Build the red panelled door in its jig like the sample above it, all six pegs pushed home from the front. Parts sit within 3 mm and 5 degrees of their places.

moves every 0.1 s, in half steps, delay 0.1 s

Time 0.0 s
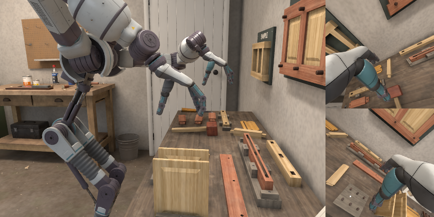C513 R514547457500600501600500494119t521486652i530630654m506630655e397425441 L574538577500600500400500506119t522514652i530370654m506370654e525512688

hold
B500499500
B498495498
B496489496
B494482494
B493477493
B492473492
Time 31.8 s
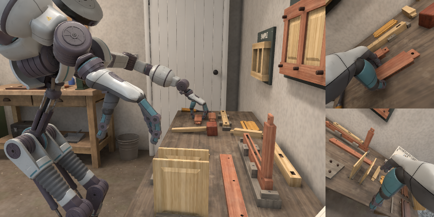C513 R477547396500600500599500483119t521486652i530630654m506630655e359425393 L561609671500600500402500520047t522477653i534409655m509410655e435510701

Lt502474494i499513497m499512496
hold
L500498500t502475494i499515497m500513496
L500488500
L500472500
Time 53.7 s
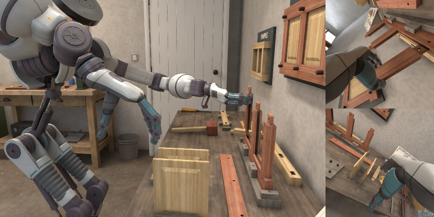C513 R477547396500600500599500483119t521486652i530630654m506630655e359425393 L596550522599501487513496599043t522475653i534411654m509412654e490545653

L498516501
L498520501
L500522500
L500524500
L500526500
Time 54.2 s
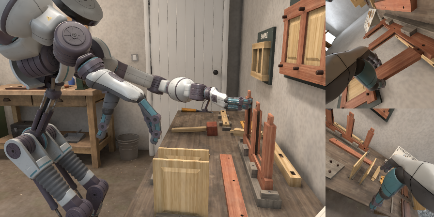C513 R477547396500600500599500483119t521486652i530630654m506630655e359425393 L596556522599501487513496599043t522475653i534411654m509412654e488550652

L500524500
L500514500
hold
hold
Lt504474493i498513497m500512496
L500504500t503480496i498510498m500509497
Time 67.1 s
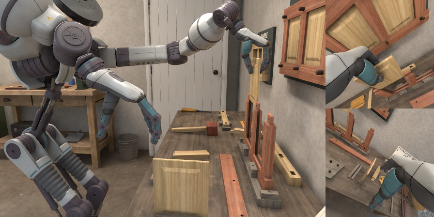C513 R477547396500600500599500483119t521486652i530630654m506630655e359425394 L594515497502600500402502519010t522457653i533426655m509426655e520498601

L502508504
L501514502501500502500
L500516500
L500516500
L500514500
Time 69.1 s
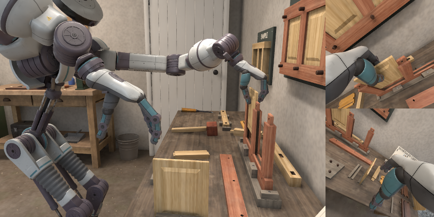C513 R477547396501600501599500483119t521486652i530630654m506630655e359425394 L594549497501600500402501519010t522457653i533426655m509426655e518515605

L497550499e495526504
L497536499
L500528500
L500520500
L500516500
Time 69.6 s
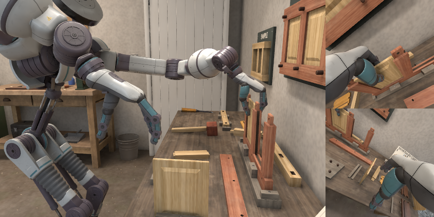C513 R477547396500600501599500483119t521486652i530630654m506630655e359425393 L593561497501600500402501519010t522457653i533426655m509426655e517522606

L497508499
hold
L500502500
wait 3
Ri502500500m501500500
Ri503500500m502500500
Ri503500500m503500500
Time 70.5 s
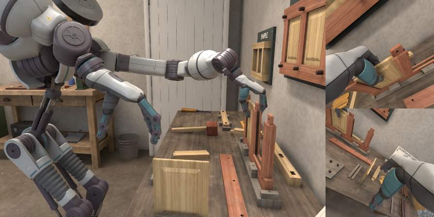C513 R477547396500600500599500483119t521486652i530629654m506630655e359425393 L593562497501600500402501519010t522457653i533426655m509427655e517522606

hold
Lt502475491
hold
hold
R503494501500496500500t500501500i500496501m500498500e495506498 Lt501481494i499510497m499510496
R505488502497490499500t500505501i500492501m500495500e489510494 Lt500493498i500503499m500503499
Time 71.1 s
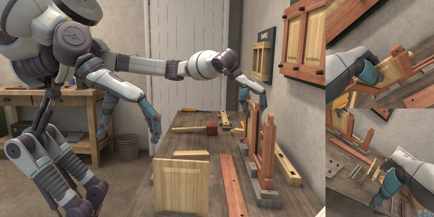C513 R477547396500600500599500483119t521486652i533629654m509630655e359425393 L593562497501600500402501519010t521457653i533426654m509427655e517522606

R510480504497482497500t500508501i501489501m500492500e480520489 Lt500501500i500499500m500499500
R515472505496474495500t500510501i501489500m500490500e472530481 L500500500
R518468506496470495500t500510501i500490500m500489500e464550472 Li499499500m500499500
R518466506494468496500t500511500i500490500m500489500e462566462 L500494500t500501500
R516468506495468498500t500511500i500490500m500489500e464580457 L497482499t500502500i500497500m500497500
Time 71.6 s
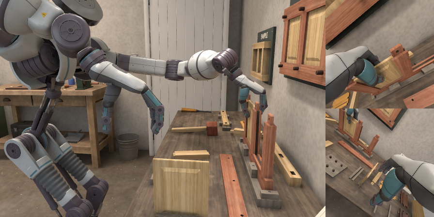C513 R480542397503600497600497500099t522497653i534614655m509619654e354431390 L593562497501600500402501519014t521459653i533424655m509425655e517522606

R518470506494468496500t500511500i500489500m500489500e473580457 L499464498t500507499i500493499m500493499
R518478506494466496500t500510500i500489500m500489500e485580459 L500448500t500510499i501490499m500490499
R518486507494466496500t500511500i500489500m500488500e494576461 L500434500t500509500i501491500
R518494506496468495500t500510500i500489500m500488500e502572464 L498428501i501495500
R518498506496468495500t500510500i500489500m500488500 L495428504i500499500
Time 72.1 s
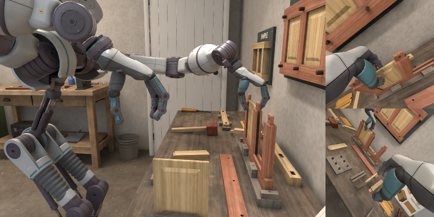C513 R484535398508599493596494529066t522513653i534598655m509602655e348451380 L593552497501600500402501519032t521468653i533415654m509415654e518518606

R518502506494468496500t500509500i500494500m500489500 L481440517i500501500
R518502506494468496500t500509500i500495500m500495500 L465454535
R518500506494468496500t500498500i500498500m500499500 L443476555498500501500e486492569
R517500508494468496500t500505499i500495499m500497499 L428490572e477500590
R517500508495468498500t500501500i500499500m500498500 L417498581496500502500e470510598
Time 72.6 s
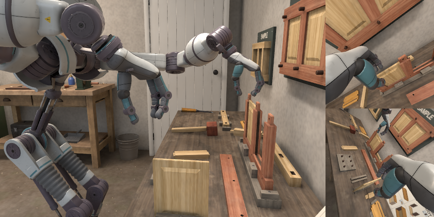C513 R490535399515598491581492558043t521524654i534587655m509589655e352470371 L584538505501600499402502519036t521470653i534414654m509414654e516512618

R518500506495468498500t500505500 L415500582e465510597
R519500505494468496500t500506499i500498499m500498499 L419502585497500503500e460508600
R518504506494468496500t501514497i499494498m500493498 L424502587e456506597
R518508506494468496500t500501500i500501500m501500500 L428500591e450504597
R518518506492468497500 L431500594499500503500e444498598
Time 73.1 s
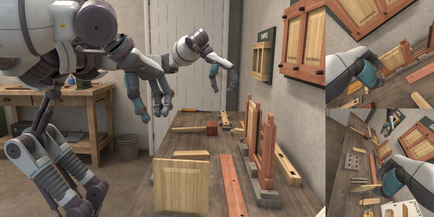C513 R494535401521597491564493577030t522533652i533583654m509584653e358482367 L566538524502600497402502519036t521470653i534414654m509414654e508514638

R517536504492468497500m500504501 L436502599
R516554506493468499500 L441502601
R518564506495468498500 L446502603
R518568506494468496500 L453500605
R516568502494468496500 L464500609503500501500e414484589
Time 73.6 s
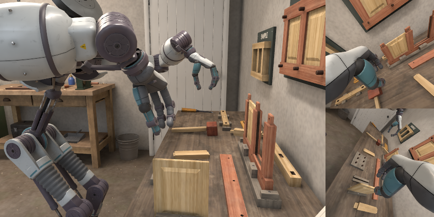C513 R499545402526596493539496592035t521530653i534586655m509586654e368498363 L550538549501600496402502519036t521470653i534414654m509414654e492514663

R513562505494472496500 L475500610504500500500e411480583
R510548504495478498500 L490500609505500502500e417480570
R508532503496486500500 L501500600505500502500e425484558
R504516500e516526502 L505500578
R502506499498498501500 L505502552
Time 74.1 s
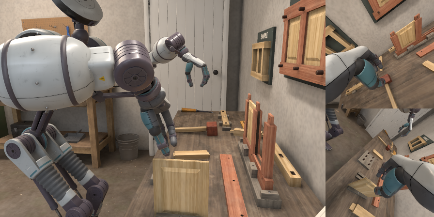C513 R502558403531595495518499598035t521530653i534586655m509586654e375511363 L545538576501600499402501519036t521470653i534414654m509414654e470510684

L503502527
R500498500500500500500 L501500508502500499500
R500500500
L502500499
R502502499
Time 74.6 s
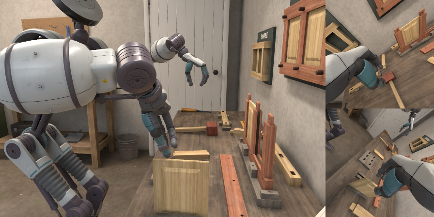C513 R502559403531595495517500599035t521530653i534586655m509586654e375513363 L546538583501600500402501519036t521470653i534414654m509414654e465509687

R508514499
R514528498499498498500
R520546496
R523556497501500497500
R523562497
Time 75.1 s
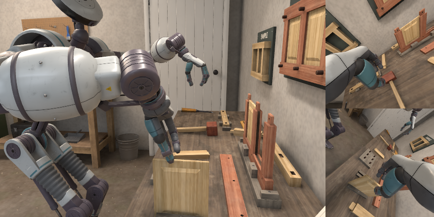C513 R505564403531595495516500599035t521530653i534586655m509586654e378517363 L546538583501600500402501519036t521470653i534414654m509414654e465509687

R521560498
R516556497
R516552497t500502500i500498500m500499500
R513538499t500505500i500495500m500496500
R508524499
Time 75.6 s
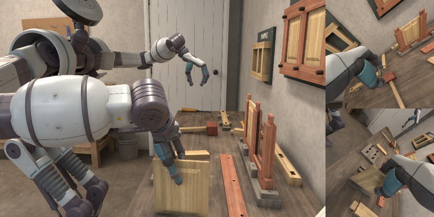C513 R510579402532595496516499599035t521530653i534586655m509586654e382527365 L546538583501600500402501519036t521470653i534414654m509414654e465509687

R504508498t500505500i500495500m500496500
Rt500504500i500495500m500496500 L498500501
Ri500495500m500496500
Rt500504500i500495500m500496500
Rt500504500i500495500m500496500
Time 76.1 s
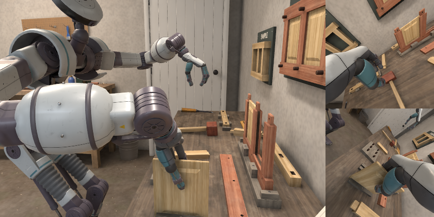C513 R511582401532595495517499599021t522537653i534578655m509580654e383529365 L546538583501600500402501519036t521470653i534414654m509414654e465509687

Rt500504500i500495500m500496500
Rt499504500i500495500m500496500
Rt500499500i500500499m500496501
Rm500496500
Rm500495500
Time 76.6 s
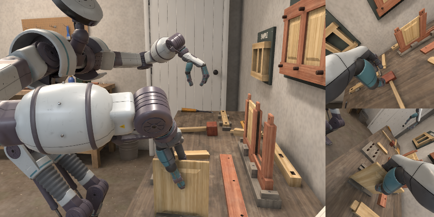C513 R511582402532595495517499599014t521540654i534573655m509574655e383529365 L546538583501600500402501519036t521470653i534414654m509414654e465509687

R500496500t500508498i499496499m500498498
R500486500t501519495i499491498m500495497
R500466500t502528491i498487497m499491495
R500448500t503527491i498487496m499489495e500480496
R500442500i497486495e505478496
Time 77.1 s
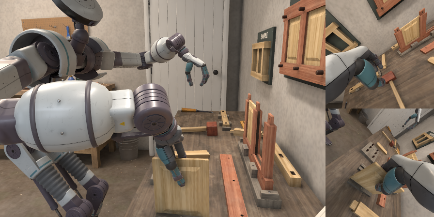C513 R511579402532595495517499599011t522542653i534573655m509573654e383528365 L546538583501600500402501519036t521470653i534414654m509414654e465509687

R500450500
R500470500
hold
hold
hold
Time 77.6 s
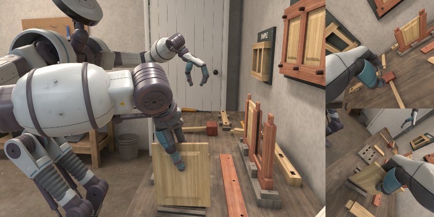C513 R511569402532595495516499599010t521542653i533572655m509573654e383525365 L546538583501600500402501519036t521470653i534414654m509414654e465509687

hold
R508492508500504500500
R517482515500512500500 L500500500
R531468526500522500500
R539456536500530500500
R547446545502536499500
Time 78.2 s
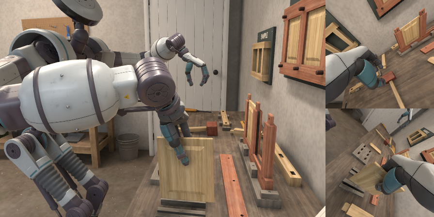C513 R516564406531595491530499595010t521542653i533572655m509573654e387527365 L546538583501600500402501519036t521470653i534414654m509414654e465509687

R552444545502538499500
R553444547502538499500
R553446547502538499500
R553444547502538499500
R552444545502538499500
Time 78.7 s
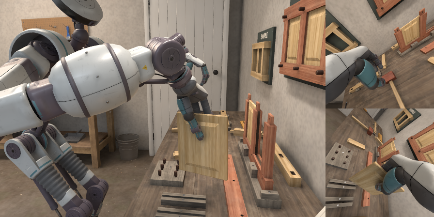C513 R530550417526595483560498580010t521542653i533572655m509573654e402532368 L546538583501600500402501519036t521470653i534414654m509414654e465509687

R552444545500538500500
R554444545500540500500
R554444546502540499500
R554444546501538497500
R552444545499538498500
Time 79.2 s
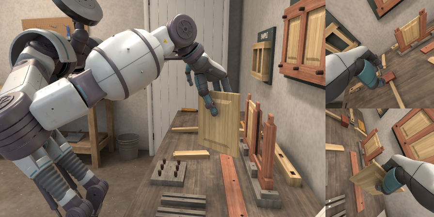C513 R543536428518596477583497555010t521542653i533572655m509573654e425534375 L546538583501600500402501519036t521470653i534414654m509414654e465509687

R552444545500538500500e595484540
R552444545500538500500e595478544
R554444545500538500500e595474549
R554444546500538500500
R554446545500538500500
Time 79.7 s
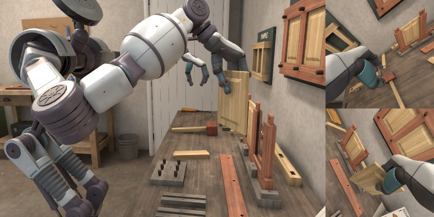C513 R555523438510596474596497527010t521542653i533572655m509573654e444530384 L546538583501600500402501519036t521470653i534414654m509414654e465509687

R554446545500538500500
R553446543500538500500t503525491i498485494
R553448543500538500500
R554452540500534500500
R556468529499526498500
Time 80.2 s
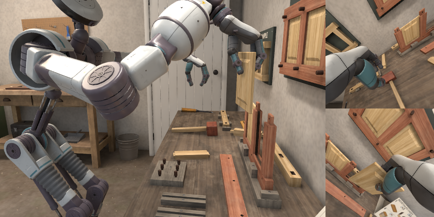C513 R568509449501596473600497494010t521542653i534572654m509573654e467521400 L546538583501600500402501519036t521470653i534414654m509414654e465509687

R556484515499518498500
R556502500500510500500
R553512493
R542516491
R528512495e504496505
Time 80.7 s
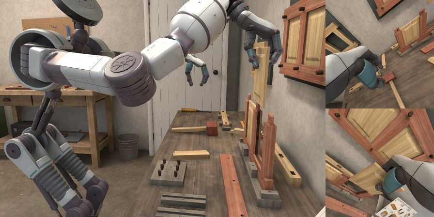C513 R582507451497596474598498482010t521542653i534572654m509573654e478515412 L546538583501600500402501519036t521470653i534414654m509414654e465509687

R514504498
R504500498
hold
hold
hold
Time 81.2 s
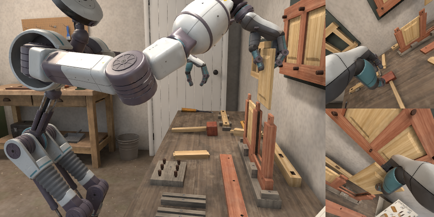C513 R585508450498596474598497482010t521542653i534572654m509573654e479514413 L546538583501600500402501519036t521470653i534414654m509414654e465510687

hold
R503506501497502499500
R505514502496504500500
R503520503
R501520502
R500522500
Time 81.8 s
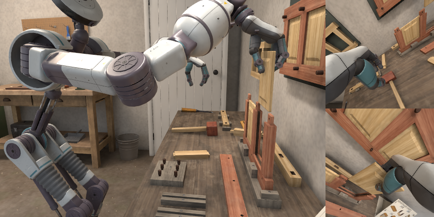C513 R586511451497596472598497481010t521542653i534572654m509573654e479515413 L546538583501600500402501519036t521470653i534414654m509414654e465510687

R499522498
R499520498
R500516500
R501510502
hold
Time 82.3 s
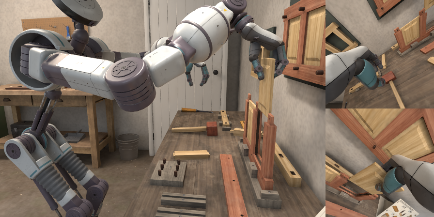C513 R586517450498596472598497481010t521542653i534572654m509573654e478519413 L546538583501600500402501519036t521470653i534414654m509414654e465510687

hold
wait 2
R498502501t504525491i496485494m499490496
R498508501
R499514498
R499516498
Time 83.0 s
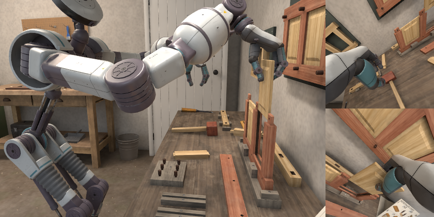C513 R585518451498596472598497481010t521542653i533572654m509573654e478519412 L546538583501600500402501519036t521470653i534414654m509414654e465510687

R500516500
R501514502
R501512502
R501510502499500503500
hold
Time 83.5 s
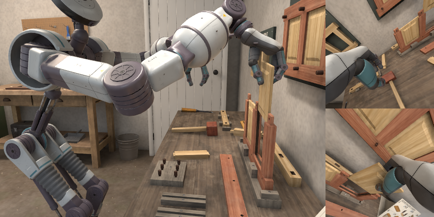C513 R585520450498596472598496481010t521542653i533572654m508573655e477521412 L545538583501600500402501519036t521470653i534414654m509414654e465510687

hold
R502494504
R502482504
R501470502
R500464500
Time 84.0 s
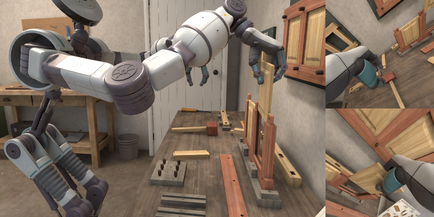C513 R586518450497596472598497481010t521542653i533572654m508573655e478519413 L546538583501600500402501519036t521470653i534414654m509414654e465510687

R498460501e505474502
R498462501e505474502
R498466501e503478501
R500472500
R502482499
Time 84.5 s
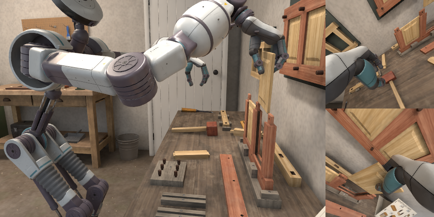C513 R585510450497596472598498481010t521542653i533572654m508573655e479515413 L546538583501600500402501519036t521470653i534414654m509414654e465510687

R500494500
R500498500
hold
hold
R501502502496500500500
R501506502491498499500
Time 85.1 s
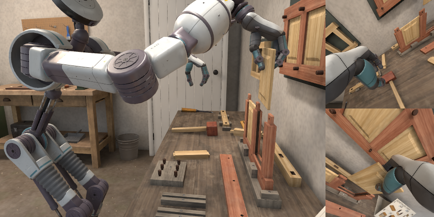C513 R585508450497596472598498481010t521542653i533572654m509573655e480513414 L546538583501600500402501519036t521470653i534414654m509414654e465509687

R500510504491498499500
R500514504492498501500
R501518502
R500520500
R500520500
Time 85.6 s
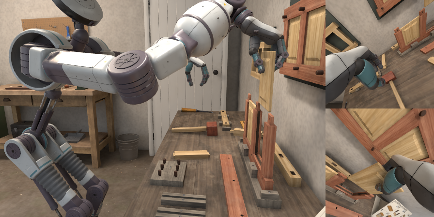C513 R586511451497594465598497482010t521542653i533572654m509573655e480514414 L546538583501600500402501519036t521470653i534414654m509414654e465509687

R500520500
R500518500
R498516501
hold
hold
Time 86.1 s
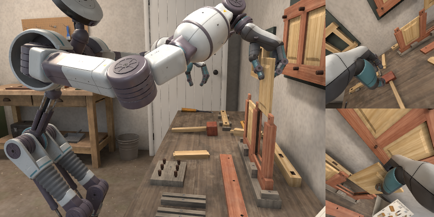C513 R586516451497594465598497482010t521542653i533572654m509573655e479517413 L546538583501600500402501519036t521470653i534414654m509414654e465509687

hold
R500500500
hold
hold
R501500502
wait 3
